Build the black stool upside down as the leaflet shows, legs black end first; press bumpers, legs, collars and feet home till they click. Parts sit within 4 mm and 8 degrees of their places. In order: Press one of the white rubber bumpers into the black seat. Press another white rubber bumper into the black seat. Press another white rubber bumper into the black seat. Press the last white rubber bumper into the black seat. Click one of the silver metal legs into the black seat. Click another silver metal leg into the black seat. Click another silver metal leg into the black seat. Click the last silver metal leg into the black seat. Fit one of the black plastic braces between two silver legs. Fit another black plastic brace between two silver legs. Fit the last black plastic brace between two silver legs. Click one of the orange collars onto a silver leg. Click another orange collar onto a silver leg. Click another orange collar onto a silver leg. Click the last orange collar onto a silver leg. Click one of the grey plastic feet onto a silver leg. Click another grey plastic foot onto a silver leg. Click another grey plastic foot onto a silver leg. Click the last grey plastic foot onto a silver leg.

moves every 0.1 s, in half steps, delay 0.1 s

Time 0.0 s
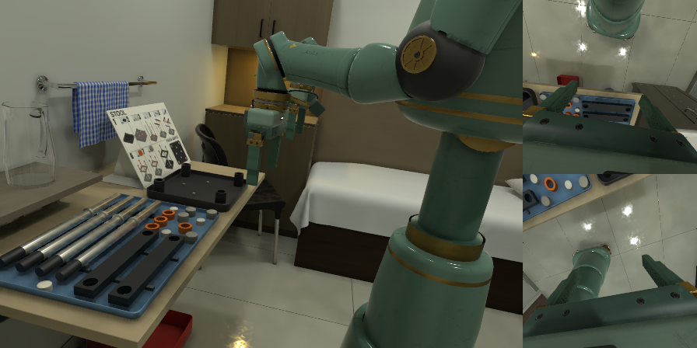C517 R528542495500600500531500595110e587493452 L507549411501600500469501405110e551491355

hold
R503492501
R507478503
R511458507
R518436510e521504539
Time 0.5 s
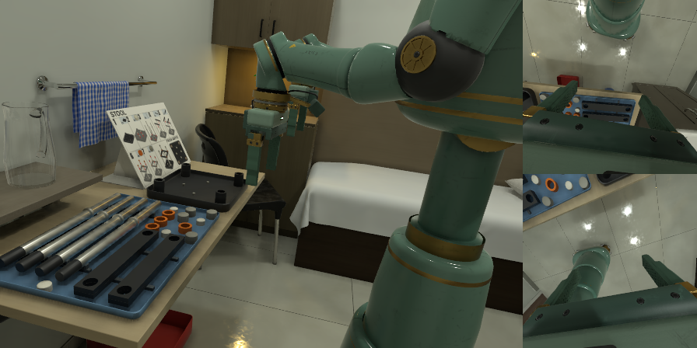C517 R529539495500600500531500595110e588493452 L507550411501600500469501405110e551491355

R523420514e531502563
R524410516e538494596
R519410517498500501500e555474644
R518418515e560450671
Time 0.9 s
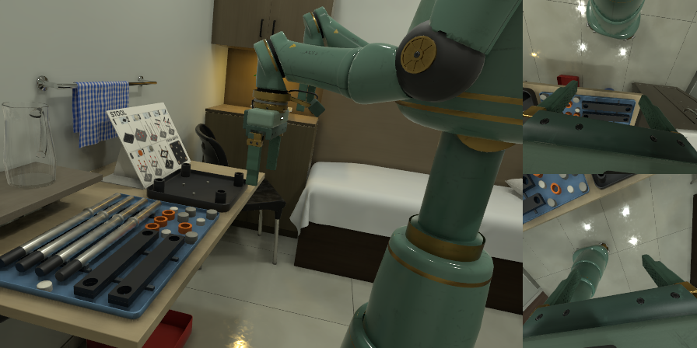C517 R533520498499600501532499595110e594493466 L507550411501600500469501405110e551491355

R524422513e548432655
R526422512e532426623
R522426510e519432594
R516444507499500498500e509450562
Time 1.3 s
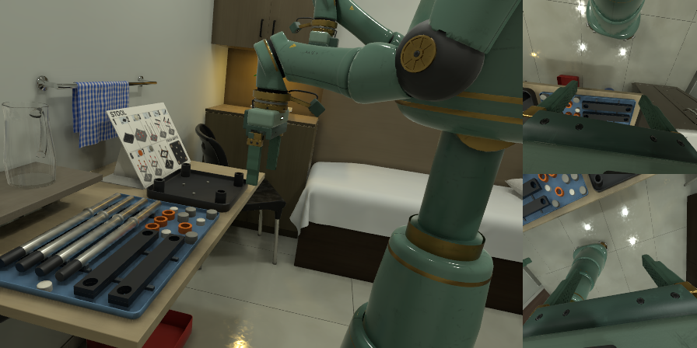C517 R538503501499600501532499595110e604480498 L507550412501600500469500405110e551491355

R510466506e503468536
R504484502497500499500
hold
hold
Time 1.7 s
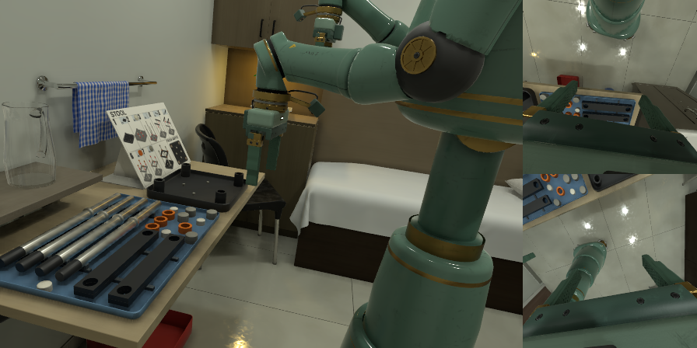C517 R540497502499600500531500595110e606472508 L507550411501600500469501405110e551491355

hold
hold
L500498500e484498489
Le469496479
hold
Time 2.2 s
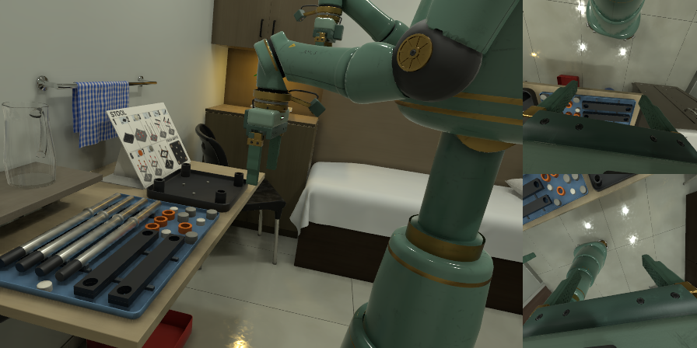C517 R540497502499600500531500595110e606472508 L507549412500600500469500405110e549491354

hold
hold
hold
B500499500
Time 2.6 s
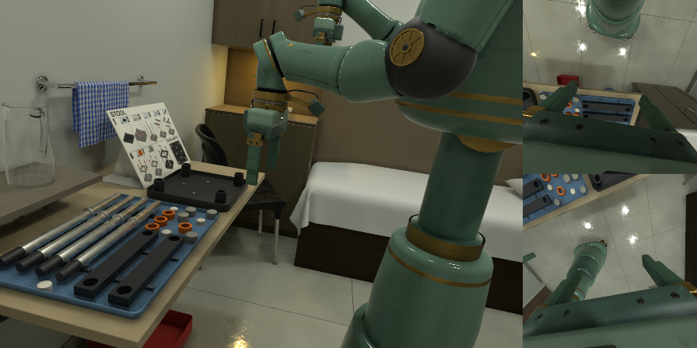C517 R540497502499600500531500595110e606472508 L507549411501600500469500405110e547491352

B502495501
B506489502
B509482502
R500502507 B512476503
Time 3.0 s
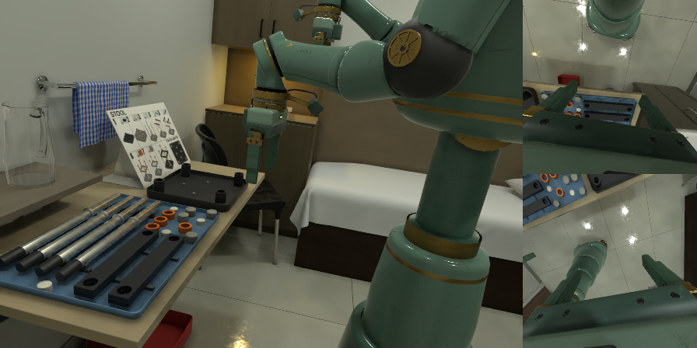C517 R539497505499600501531500595110e605472510 L507549414501600501469501405110e546491355

B516470505
B519464505
B521458506
B523454507
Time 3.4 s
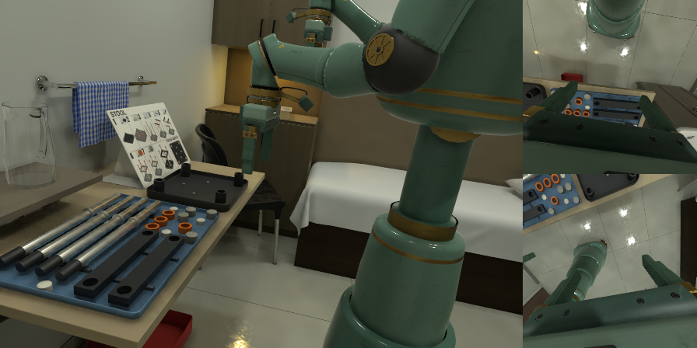C517 R535497521499600500530500595110e601472525 L504549429501600501471501404110e545491369

B525450507
B527446508
B529442509
B530440508
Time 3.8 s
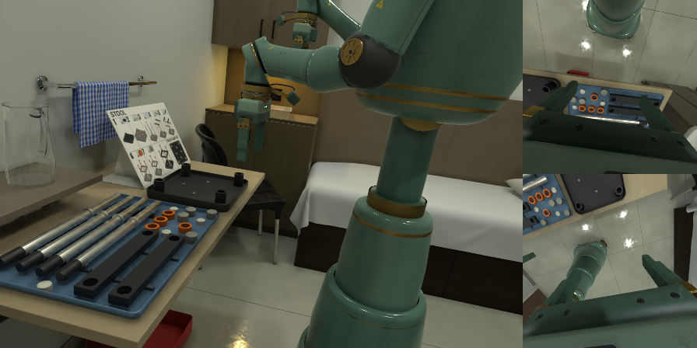C517 R528497545499600500527500596110e594472550 L499549453501600500473501404110e541491392

B532438509
B532438509
B532437509
B532438509
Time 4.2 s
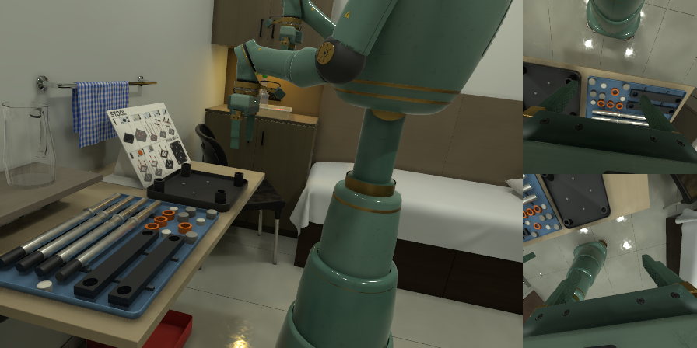C517 R519497574499600500525500597110e585472580 L492549481501600500476501403110e537491421

B531440509
B530440509
B528443508
B527447507
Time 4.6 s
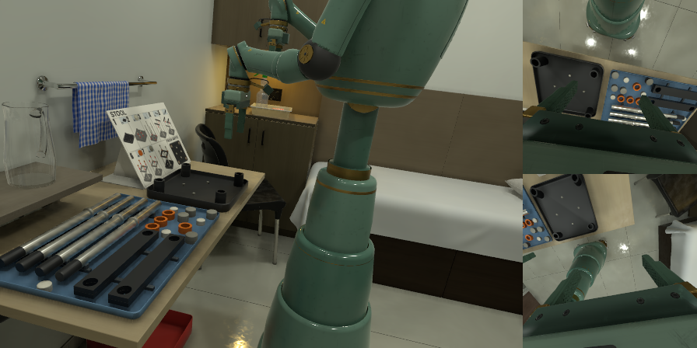C517 R509497602499600500522500598110e575472610 L485550508501600500478500402110e531491449

B526450507
B523455507
B520460506
B517465505
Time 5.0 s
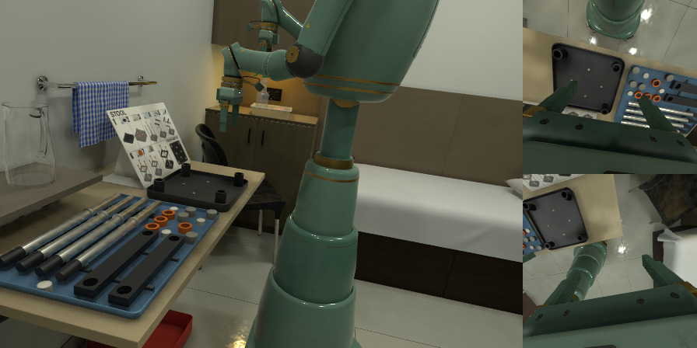C517 R500497624499600500520500598110e566472634 L479550530501600500481500402110e526491473

B514471504
B512477503
B509484502
B505490502
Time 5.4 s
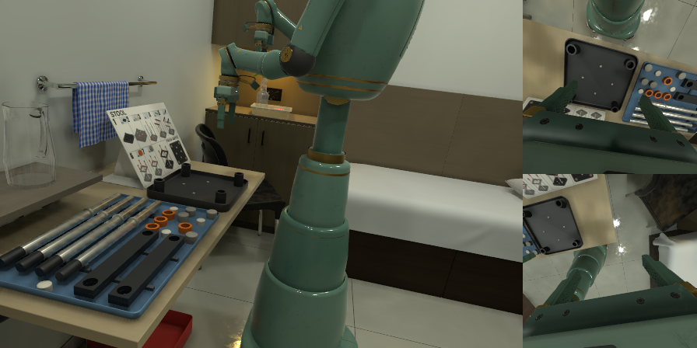C517 R496497636499600500519500598110e561472649 L475549542501600500482500402110e523491487

hold
hold
hold
hold
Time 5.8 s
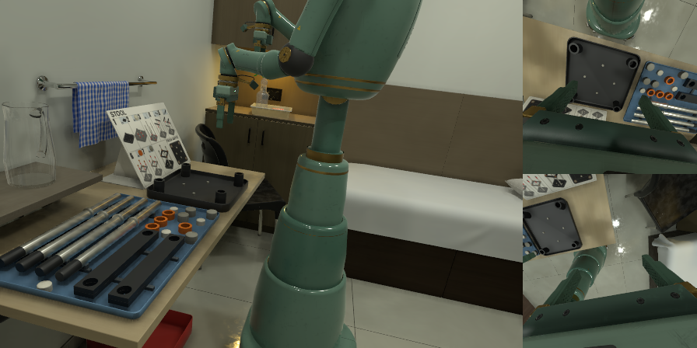C517 R495497637499600500519500598110e560472651 L475549543501600500482501402110e522491489

hold
hold
hold
hold
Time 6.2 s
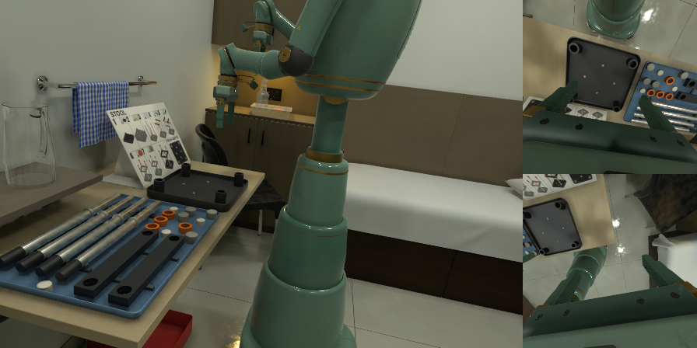C517 R495497638499600500519500598110e560472651 L475550543501600500482500402110e522491489

hold
L497500499501500502500
L488498500501500506500
L478496499502500511500
